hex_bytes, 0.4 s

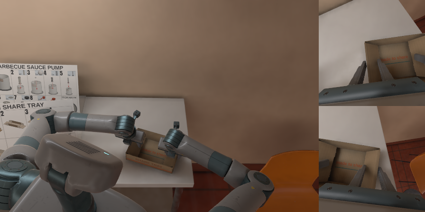R 126 1117 714, 9 94 34, 96 1 -29, 46. L -62 1117 772, 11 94 32, 95 -1 -30, 43. Camera 1165, 4 74 68, 100 -5 0

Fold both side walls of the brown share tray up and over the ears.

7BD88889F7E780380FDC97C278089F802814803DC9
